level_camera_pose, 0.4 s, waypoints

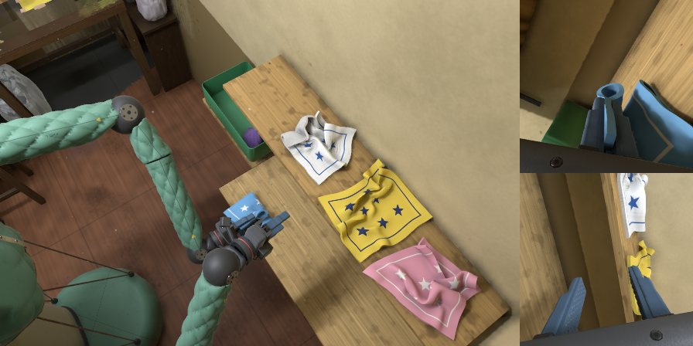R 40 956 316, 71 31 63, 23 -95 21, 50. L -51 1245 425, 83 0 55, 16 96 -23, 6. Base. Camera 2079, -2 90 43, 100 2 0
R510739329571531563523405521050 L487811356583500555516596477006 B500500500

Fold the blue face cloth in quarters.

L489814353583500555508599489005
